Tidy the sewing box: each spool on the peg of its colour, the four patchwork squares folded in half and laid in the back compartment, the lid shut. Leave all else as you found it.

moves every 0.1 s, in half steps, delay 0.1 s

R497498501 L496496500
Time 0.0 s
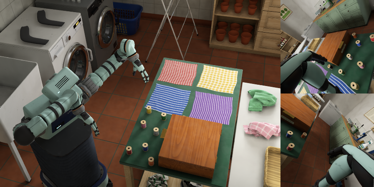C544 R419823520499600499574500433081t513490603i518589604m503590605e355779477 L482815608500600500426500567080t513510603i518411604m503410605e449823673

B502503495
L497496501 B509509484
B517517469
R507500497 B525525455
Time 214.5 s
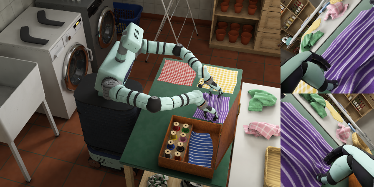C544 R589887590501600499595499470035t513516604i517563606m503564605e500826564 L604888639501600500404501529035t513484604i517437605m504436605e546844713

R497504501
Lt500502501m500501501
Rt500498501
Rm500498500
L499506502
Rt500500501i500498500m500497499 Lt500499500i500501500m500502500
R500504500t500505500i500494500m500494500 Lt500495500i500504500m500506500
L499504502
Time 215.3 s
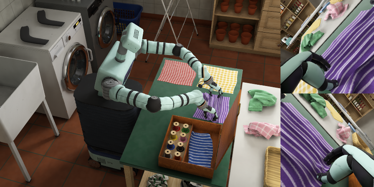C544 R589887590501600499595499470033t513517605i517563606m503562605e500826564 L604888639501600500404501529034t513484605i517437605m504436605e546844712

Rt500506499i500494499m500495500 Li500504500m500501500
Rt500507500i500494500m500495500 Lt500494499i500504500
R501502498t500502500i500494500m500495500 Li500504500
Rm500495500 Lt500497499i500504500
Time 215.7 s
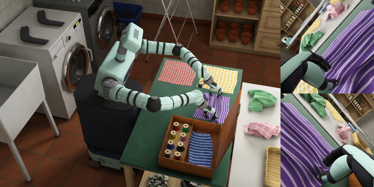C544 R589887590501600499595499470025t512518605i517556605m503556605e500826565 L604887639501600500404501530030t513482605i517442605m504438606e546844713

Ri500494500m500495500 L500506500t500499500i500504500
R498504499t500502499i500494500m500495500 Li500504500
Ri500494500m500495500 Lt500499500i500505500
Ri500493499m500494499 L499504502i500505500
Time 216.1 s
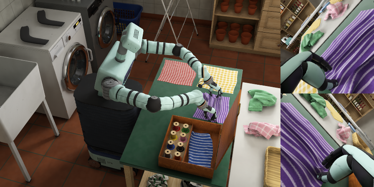C544 R589887590501600499595499470020t512518605i518550606m503550606e500826565 L604888639501600500404501529028t512483605i517446605m504438605e546844713

Ri500492499m500494500 Li500505500
Ri500497499m500495500 Li500505500
Rm500495500 L499506502i500506500
Rm500494500 Li500507500
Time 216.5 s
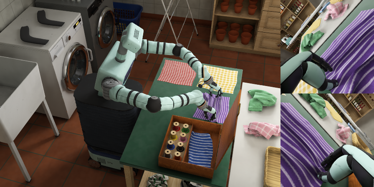C544 R589887590502600499595498470014t512519604i518548607m503544606e500826564 L604887639501600500404501529027t513483605i517450606m504438605e546844713

R497502501t500502500i500496499m500496500 L497504501t500493499i500505498m500503499
Rt501508499i499492498m500498499 Lt501487497i500509496m500505498
R497504501t501515497i499490497m501496497 Lt501481495i499512494m500508498
Rt502519495i499488495m501494496
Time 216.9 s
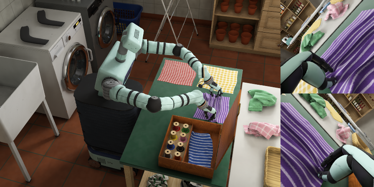C544 R589887590501600499595498470007t513523604i517543605m503541606e500826564 L604888639501600500404501529015t513475603i518454605m504441604e546844713

Lt501491498
Ri499492497m500495498 L496500502i500507498m500503500
L496502502t501492498m500504500
R497502501t501512496m500495498 Li500508497
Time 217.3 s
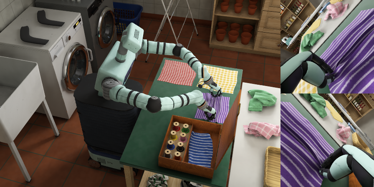C544 R589887590501600499595499470000t513529603i516539604m504539604e500826564 L604888639501600500404501529006t513470602i517458604m503444604e546844713

Rt501513496i501492497m500495498 L499504502t501490497i500509497m500505499
R497502501m500494498
Rt501514496i501491496 Li499509497m500505499
Rt501515495i499490495 Lt501489496i499510496
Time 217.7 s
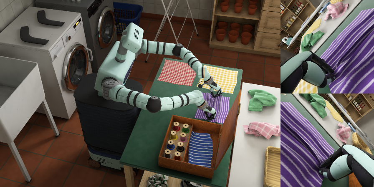C544 R589887590501600499595499470000t514529604i518539604m503537604e500826564 L604888639501600500404501529005t514470603i518459605m503446604e546844713

Rt501516495i498490495 Lt501488496m500505499
Li499510496
Ri499489495
Lt501487496m500503499
